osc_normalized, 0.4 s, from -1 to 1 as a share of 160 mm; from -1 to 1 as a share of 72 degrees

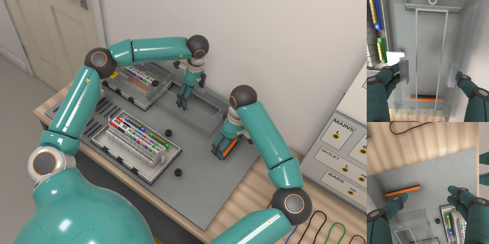R 521 -80 178, -1 0 -100, -99 13 1, 80, tips 0 -50 146, 12 48 147, -12 47 147. L 620 156 153, 0 0 -100, 100 8 0, 103, tips 0 61 146, 12 -59 147, -12 -59 147. Base. Camera -75 -328 1126, 48 35 -80, 65 -76 6

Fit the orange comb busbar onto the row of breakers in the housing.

[0.000, 0.000, 0.000, 0.000, 0.000, 0.000, -0.28, 0.000, 0.000, 0.000, 0.000, 0.000, 0.000, 0.000, 0.000, 0.000, -0.144, 0.404, 0.193, 0.001, 0.005, -0.007, -0.40, 0.000, 0.000, 0.000, 0.000, 0.000, 0.000, 0.000, 0.000, 0.000, 0.000, 0.000, 0.000]
